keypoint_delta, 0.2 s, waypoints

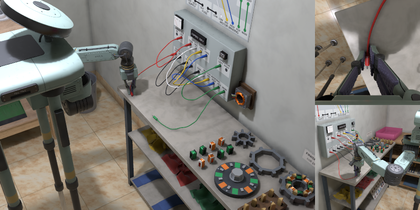R -125 1205 1640, 7 100 2, 96 -7 27, 10. Base. Camera 1223, 1 62 78, 100 -1 0

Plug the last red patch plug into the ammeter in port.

R507450519517500500495500504 B499500500
